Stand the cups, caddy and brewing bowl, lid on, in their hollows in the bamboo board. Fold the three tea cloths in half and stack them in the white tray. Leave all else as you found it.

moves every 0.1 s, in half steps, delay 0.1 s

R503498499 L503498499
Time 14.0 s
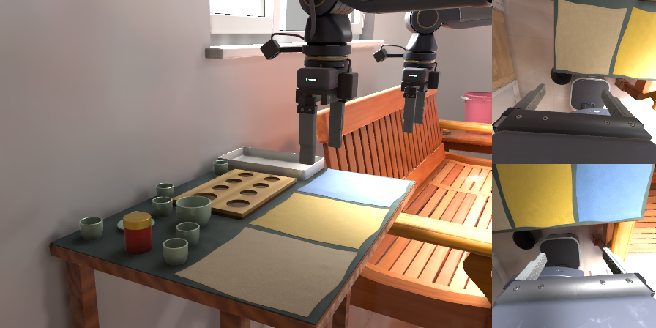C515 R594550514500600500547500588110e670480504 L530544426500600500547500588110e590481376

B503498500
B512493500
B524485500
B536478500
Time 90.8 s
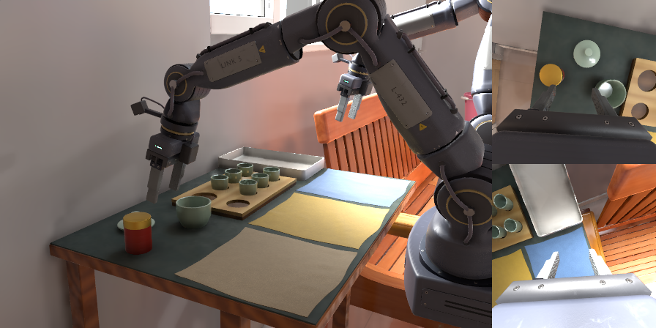C515 R571559591481597517568501573058e651479550 L456577470474596511537499593070e539494435

L471504460
L483500476502498501500
hold
L500498496
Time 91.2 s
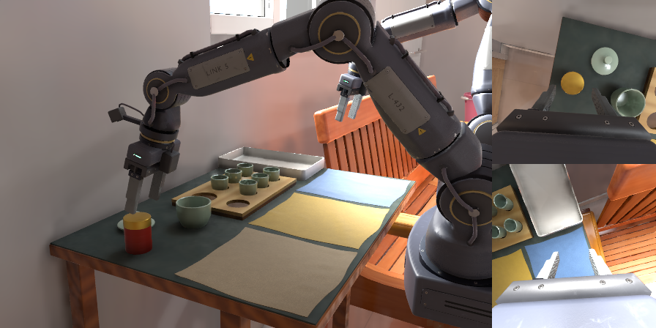C515 R571559591481597517568501573058e651479550 L450578463473596511535499594070e536496433

hold
hold
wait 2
L504498502
hold
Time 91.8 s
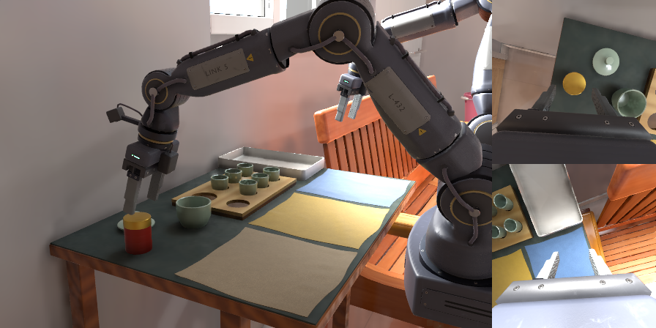C515 R571559591481597517568501573058e650479550 L450578463473596511535499594070e536496433

hold
hold
L500506500
L497516501
L495528502497498501500
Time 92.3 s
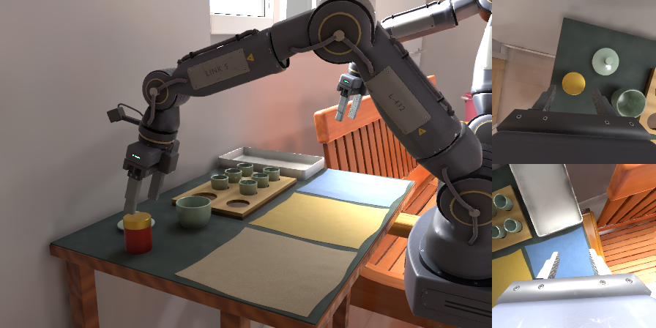C515 R571559591481597517568501573058e650479550 L450579463473596511535499594070e536497433

L494534504
L494536504
L493532501
L493530501
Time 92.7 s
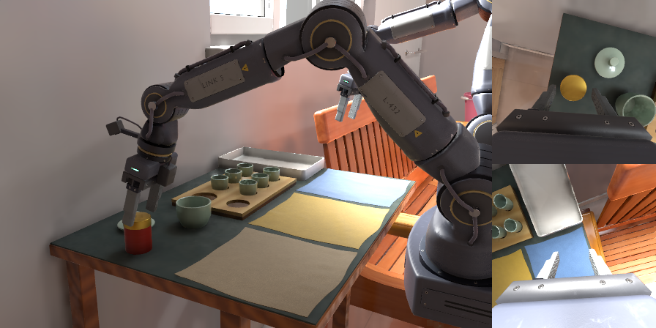C515 R571559591481597517568501573058e651479550 L448586464472596509534501594070e533500435

L494526504
L495524502
L496518503
hold
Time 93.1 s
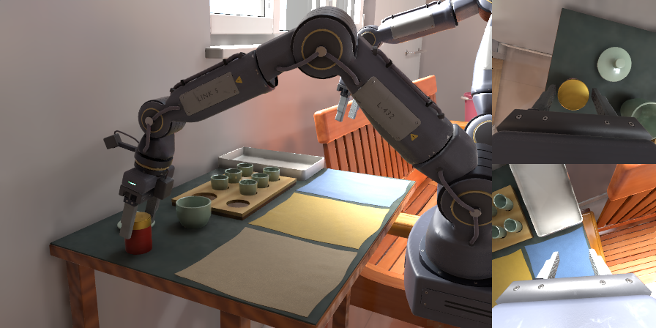C515 R571559591481597517568501573058e651479550 L447592464472596509534501594070e530503436

L500502500
hold
hold
L502498501500500500495
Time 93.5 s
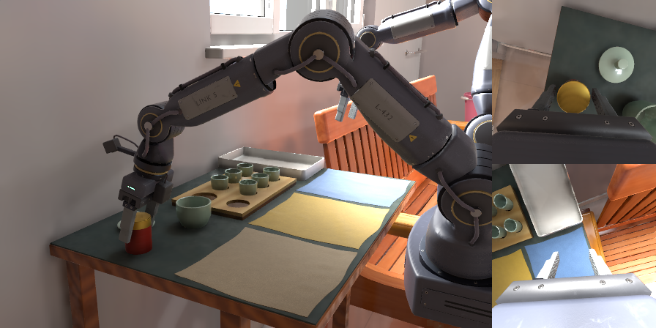C515 R571559591481597517568501573058e651479550 L447593465472596509534501594070e530503436

hold
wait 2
L501498498500500500495
hold
L503498499500500500495
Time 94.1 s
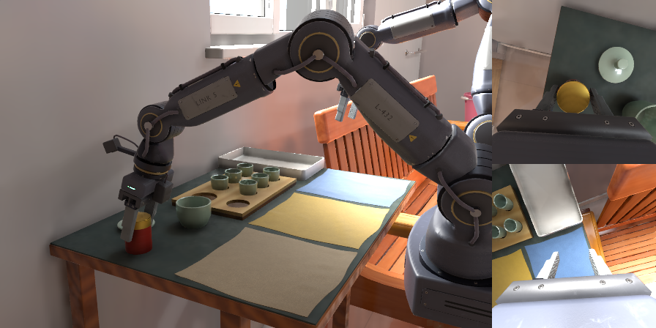C515 R571559591481597517568501573058e651479550 L447593464473596509534501594060e530503436

hold
L501498498500500500495
L500498500
L502498501502500501495
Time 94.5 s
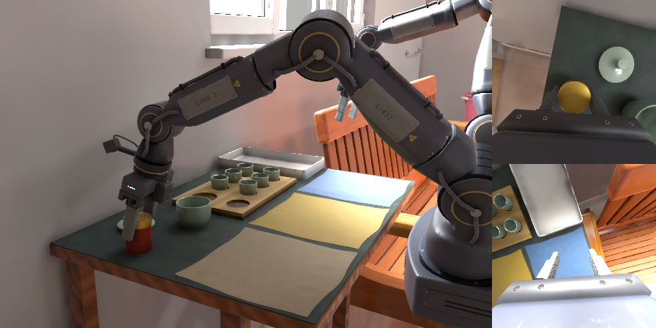C515 R571559591481597517568501573058e651479550 L447593464473596509534501594052e530503436

hold
hold
L501498498
hold
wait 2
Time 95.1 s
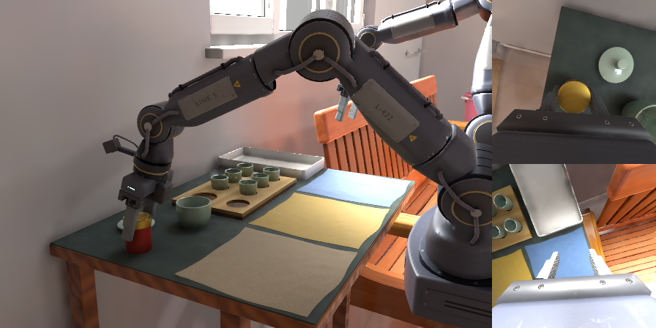C515 R571559591481597517568501573058e651479550 L447593464472596510534500594052e530503436

L503488499
L503478499
L503462499
L503450499498502499500
L503440499
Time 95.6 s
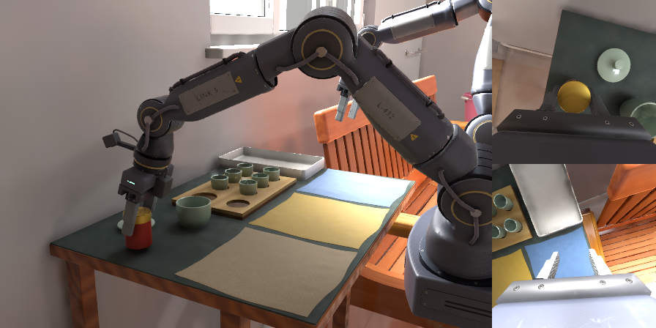C515 R571559591481597517568501573058e651479550 L447588464472596510534500594052e532501435

L505440503
L515442514500502500500
L528448528500504500500
L544466547500506500500
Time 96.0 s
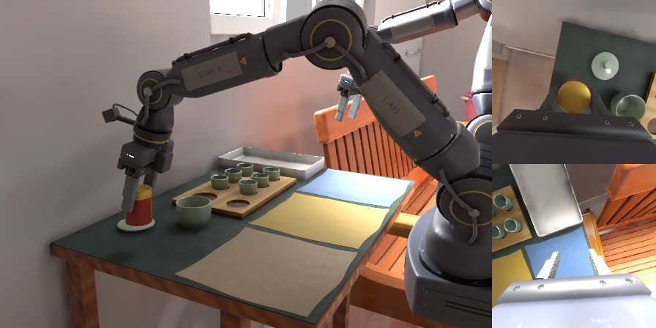C515 R571559591481597517568501573058e651479550 L449576466473596510536501593052e536496435

L553484558500508500500
L559496566500510500500
L560498567502510501500
L561500569500510500500
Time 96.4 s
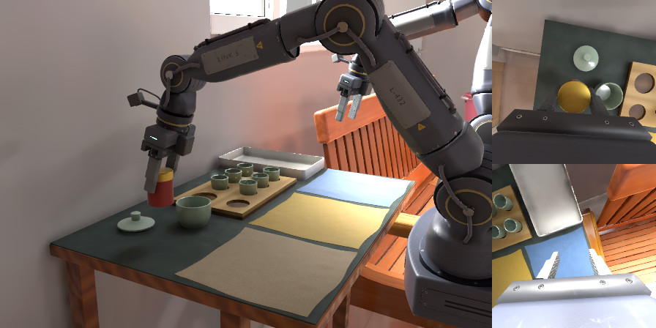C515 R571559591481597517568501573058e650479550 L459573479473596511541501591052e542492438

L561498569500510500500
L560498567501508498500
L562498567501508498500
L560498567500510500500
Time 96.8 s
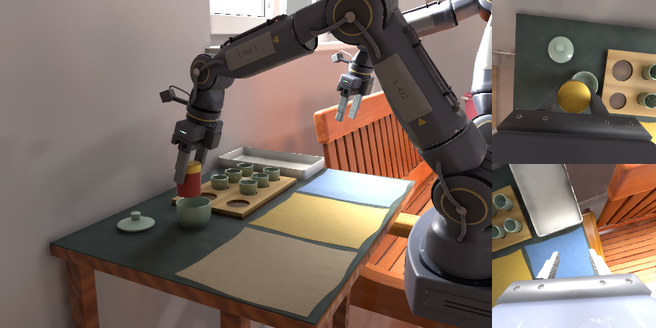C515 R571559591481597517568501573058e650479550 L472573493474596513547500588052e546489442

L561500569500510500500
L559498566500508500500
L560500567500508500500
L555508559502508501500
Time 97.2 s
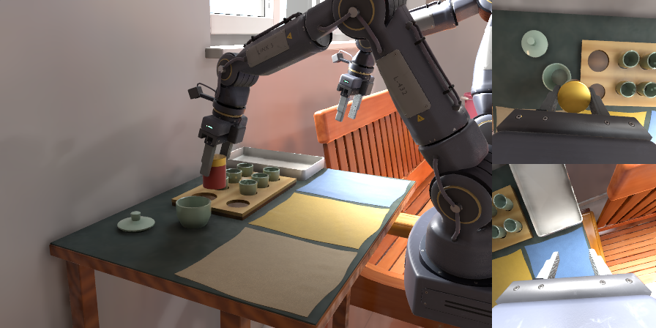C515 R571559591481597517568501573058e650479550 L484573507475596514553501585052e550487448

L547520549502508501500
L532530534
L521540520
L512542508
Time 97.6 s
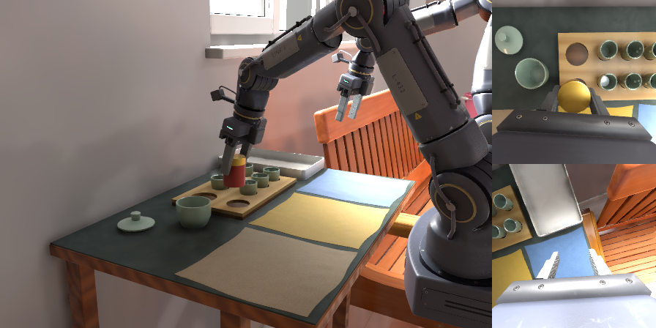C515 R571559592481597517568501573058e650479550 L493578517475596516556501583052e551488453

L505538503
L504530502
L504520500
L503510499
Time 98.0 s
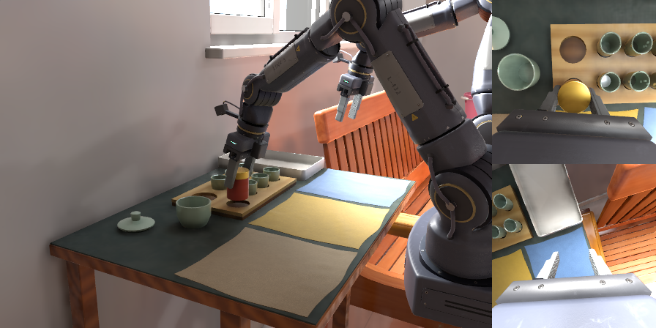C515 R571559592481597517568501573058e650479550 L494586518475596516556500583052e549490455

hold
L501498498
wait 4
L499498497
hold
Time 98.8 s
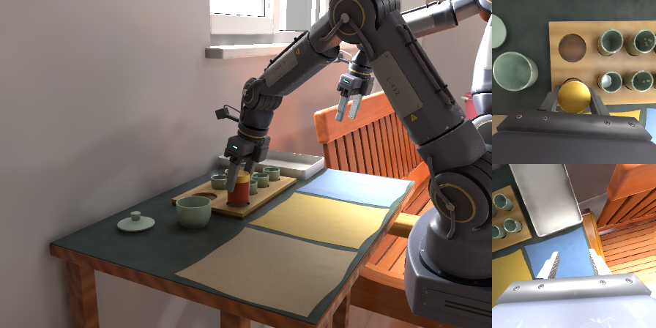C515 R571559592481597517568501573058e650479550 L494587518475596516556500583052e549490456

hold
hold
hold
L501504498
L501508498
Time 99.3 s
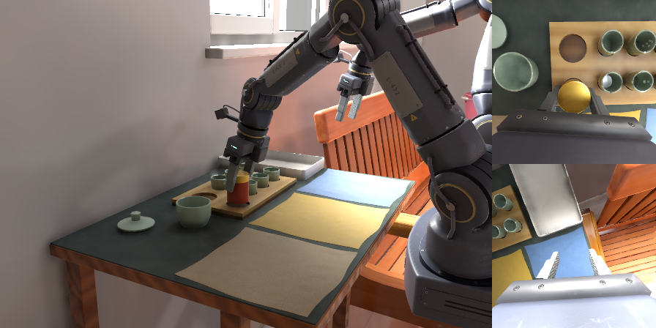C515 R571559592481597517568501573058e650479550 L494587518475596516556500583052e549490456

L501510498
L502508501501502498500
L503508499
L501506498500500500500
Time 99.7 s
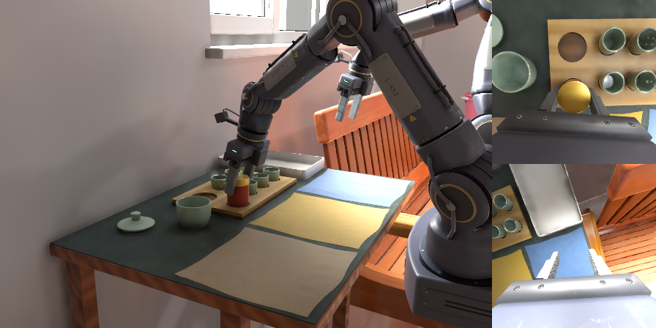C515 R571559592481597517568501573058e650479550 L494589518476596517557500582052e548491456

L501508498
L501508498
L501506498
L501498498
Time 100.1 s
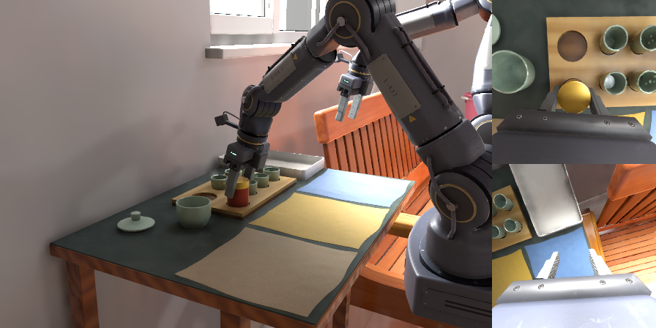C515 R571559592481597517568501573058e650479550 L494591518476596516557500582052e548491457

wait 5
L501498498500500500514
hold
hold
hold
hold
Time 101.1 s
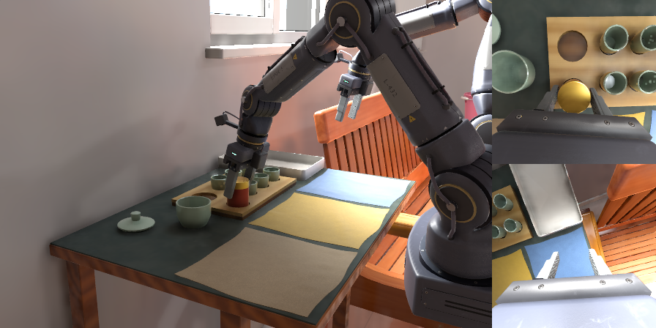C515 R571559592481597517568501573058e650479550 L494591518476596516557500582066e548491457

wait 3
L504490497
L506480496
L510464494
L509454491500500500503
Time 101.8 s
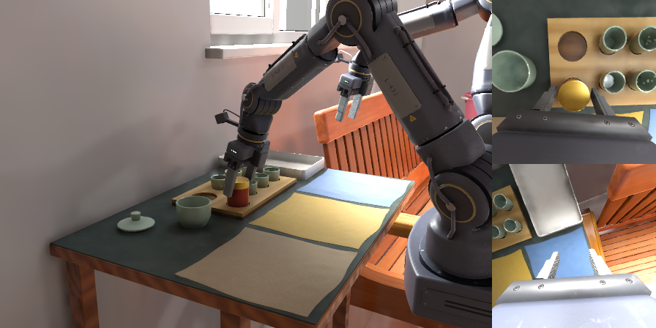C515 R571559592481597517568501573058e650479550 L495588518476596516557500582066e549489455

L504446484
L495446475500502500512
L468466457500506500500
L443490440500508500516
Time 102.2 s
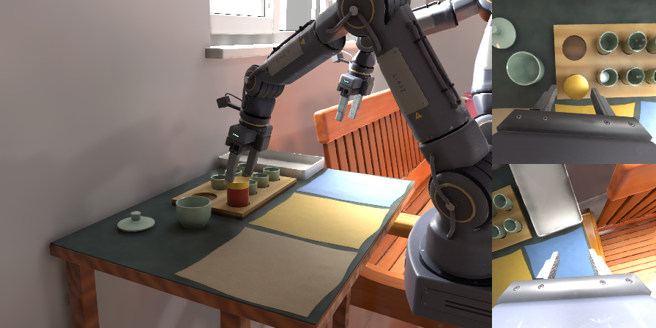C515 R571559592481597517568501573058e650479550 L494577514476596517558500582078e551486448

L429506433500508500500
L430506435500508500507
L439506444500508500500
L451506455502506501500
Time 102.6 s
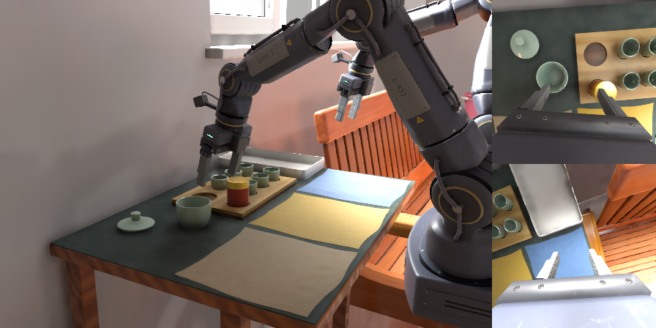C515 R571559591481597517568501573058e650479550 L480578501477596518562500578094e545490442

L467504468502504501500
L481500479
L491498491
hold
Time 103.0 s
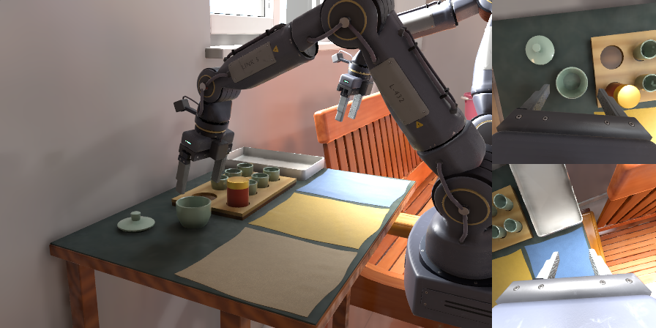C515 R571559591481597517568501573058e651479550 L473579495478596519565500576094e543491440

hold
hold
L501506498
L500516500
L500528500498500499500
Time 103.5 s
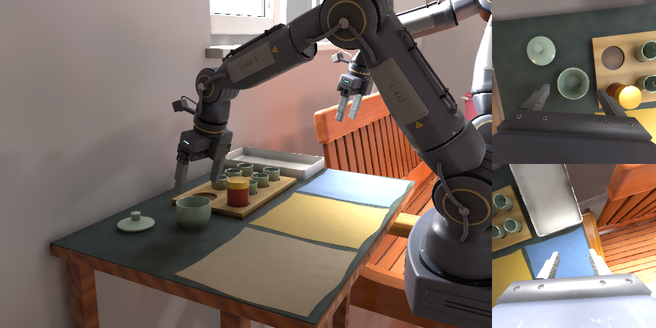C515 R571559591481597517568501573058e650479550 L473580495477596519564500576094e542491440

L497532501
L496534503
L494530504
L495530506
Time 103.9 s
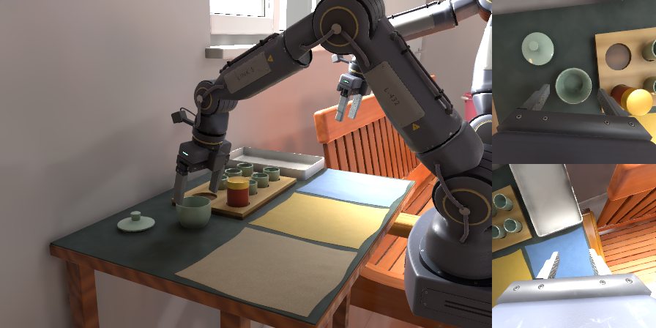C515 R571559591481597517568501573058e650479550 L472587496478596518564500576094e539494442

L496526504
L496522503
L496516503
hold
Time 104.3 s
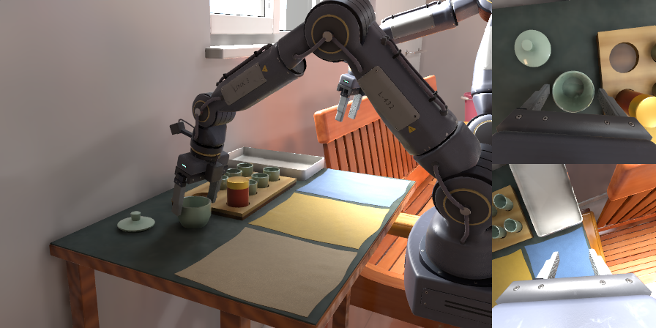C515 R571559591481597517568501573058e651479550 L471592497478596518564500576094e537497444

L500502500
hold
hold
L503498499500500500495
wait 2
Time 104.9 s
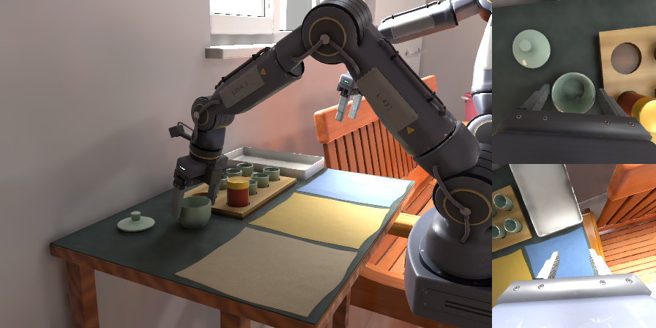C515 R571559591481597517568501573058e651479550 L471593497478596518564500576094e537497444

L501498498500500500495
hold
L501498498500500500495
hold
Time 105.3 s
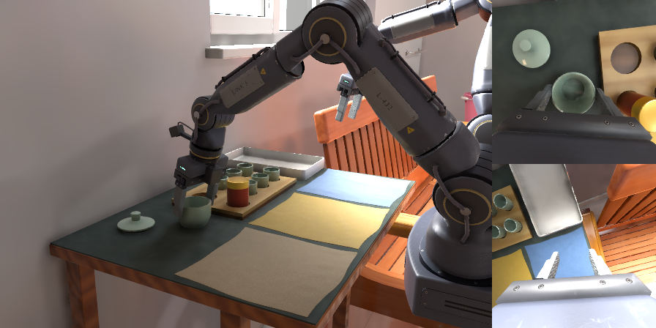C515 R571559591481597517568501573058e651479550 L471593497478596518564500576079e537497444

L503500499500500500495
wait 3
L501500498500500500495
hold
hold
L500492500
L500482500
